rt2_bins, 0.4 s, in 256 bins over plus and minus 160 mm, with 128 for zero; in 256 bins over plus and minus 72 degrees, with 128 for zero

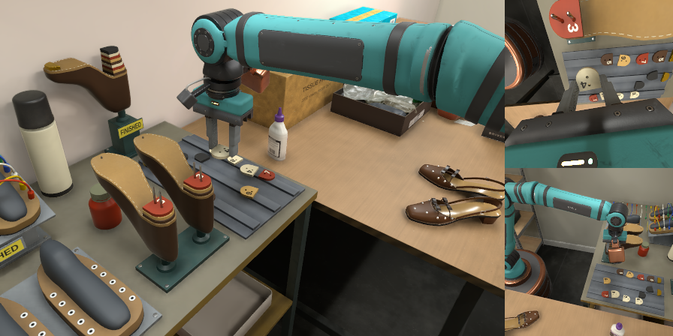R 780 -248 188, 0 0 -100, 98 -18 0, 40. Base. Camera 489 389 622, 27 -77 -57, -93 -35 3

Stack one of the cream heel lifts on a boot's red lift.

0 131 149 155 128 128 184 182 128 128 128
